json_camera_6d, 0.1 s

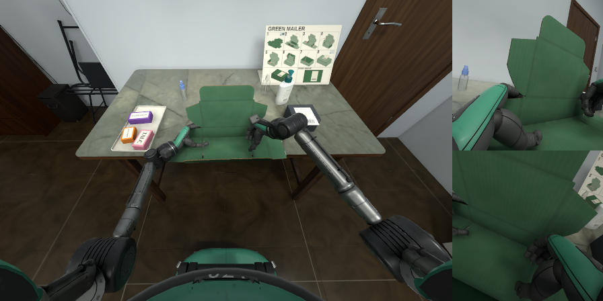R 95 -31 627, -34 62 71, -6 -77 64, 46, tips 15 16 124, 21 77 125, 4 78 125, -12 78 122, -27 81 109. L -88 -61 670, 88 6 47, -2 100 -8, 49, tips 19 -16 124, 20 -79 125, 4 -80 125, -12 -81 122, -28 -83 109. Base. Head 0 45. Camera 1282, 0 -61 -79
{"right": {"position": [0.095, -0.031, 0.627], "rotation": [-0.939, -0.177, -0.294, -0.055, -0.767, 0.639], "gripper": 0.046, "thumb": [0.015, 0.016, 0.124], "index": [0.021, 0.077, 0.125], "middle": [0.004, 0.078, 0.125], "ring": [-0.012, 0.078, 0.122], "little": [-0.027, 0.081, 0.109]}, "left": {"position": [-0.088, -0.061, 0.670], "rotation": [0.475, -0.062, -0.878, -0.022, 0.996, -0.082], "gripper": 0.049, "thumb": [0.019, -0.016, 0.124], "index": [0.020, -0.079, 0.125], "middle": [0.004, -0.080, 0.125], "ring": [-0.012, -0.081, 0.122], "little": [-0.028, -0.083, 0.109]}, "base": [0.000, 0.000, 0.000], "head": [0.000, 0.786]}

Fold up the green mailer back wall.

{"right": {"position": [0.146, -0.036, 0.625], "rotation": [-0.899, -0.244, -0.365, -0.065, -0.748, 0.661], "gripper": 0.043, "thumb": [0.015, 0.019, 0.124], "index": [0.021, 0.075, 0.125], "middle": [0.004, 0.077, 0.125], "ring": [-0.012, 0.076, 0.122], "little": [-0.028, 0.080, 0.109]}, "left": {"position": [-0.087, -0.057, 0.675], "rotation": [0.485, -0.046, -0.873, -0.033, 0.997, -0.071], "gripper": 0.059, "thumb": [-0.001, -0.005, 0.122], "index": [0.022, -0.080, 0.125], "middle": [0.004, -0.079, 0.125], "ring": [-0.012, -0.080, 0.122], "little": [-0.027, -0.083, 0.109]}, "base": [0.000, 0.000, 0.000], "head": [0.001, 0.786]}
